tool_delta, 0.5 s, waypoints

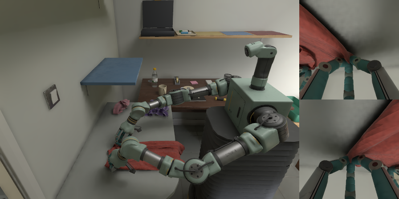R -200 731 799, -53 81 -26, 3 -29 -96, 2, tips 0 -6 147, 8 8 147, -6 7 148. L -209 732 631, -50 81 31, -13 29 -95, 0, tips 0 9 148, 3 -7 146, -6 -4 148. Base. Camera 1543, -1 48 88, 100 2 0

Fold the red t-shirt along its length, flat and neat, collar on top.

R498499504500501500530t500527482i472480476m529479473 L499501504500500500534t500473482i475520476m533520471 B525500500
